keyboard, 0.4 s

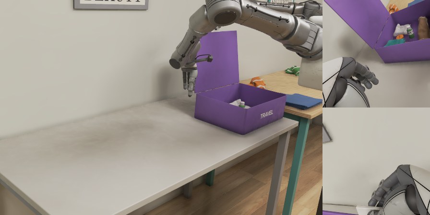R 317 194 2105, -49 66 -58, -70 10 71, 5, tips 17 41 133, 24 62 134, 6 63 134, -11 64 132. L 159 415 1542, 6 100 0, -7 0 -100, 85, tips 10 0 134, 25 -101 136, 6 -102 135, -11 -102 132. Base. Camera 667, 2 31 95, 100 -7 0

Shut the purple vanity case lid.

R> d2 s1 z8 thumb -1 -7 2 index 1 4 2 middle 0 1 1
